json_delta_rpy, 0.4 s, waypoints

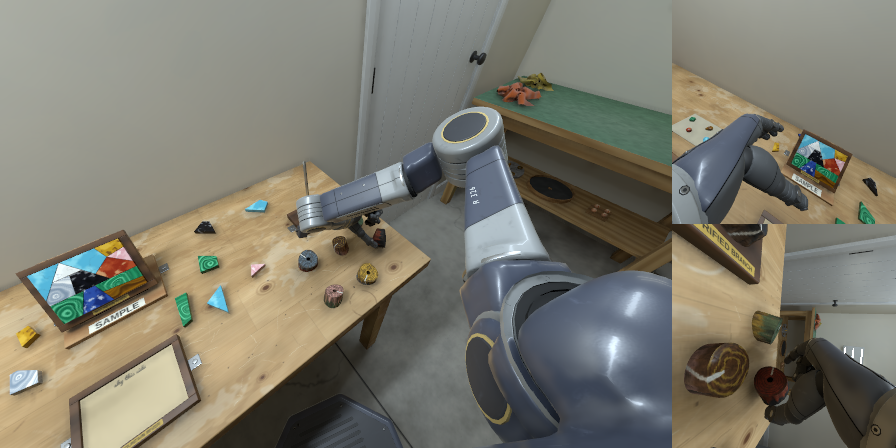R 483 -291 866, -38 -60 -71, 85 -53 0, 49, tips 15 3 124, 15 91 126, 6 44 74, -10 40 66, -22 39 60. L 361 422 1086, 66 -38 -64, -50 -87 0, 96, tips 15 12 123, 21 -106 124, 4 -106 125, -13 -107 122, -28 -104 102. Base. Head -21 48. Camera 106 -28 1392, 62 -24 -74, -36 -93 0

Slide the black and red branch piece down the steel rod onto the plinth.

{"right": {"position": {"x": -5.5, "y": -8.6, "z": -16.0}, "rotation": {"roll": 0.6, "pitch": -0.4, "yaw": -0.6}, "grip": 0.50, "thumb": {"thumb_x": 0.0, "thumb_y": 2.3, "thumb_z": 0.0}, "index": {"index_x": 0.0, "index_y": -1.4, "index_z": 0.0}, "middle": {"middle_x": 0.0, "middle_y": 0.0, "middle_z": 0.1}, "ring": {"ring_x": -0.1, "ring_y": 0.5, "ring_z": -0.2}, "little": {"little_x": 0.7, "little_y": -0.1, "little_z": -0.8}}, "left": {"position": {"x": 0.1, "y": -0.3, "z": 0.5}}, "base": {"forward": -0.1, "left": -0.1, "turn_left": 0.0}, "head": {"pan": 0.3, "tilt": -0.2}}
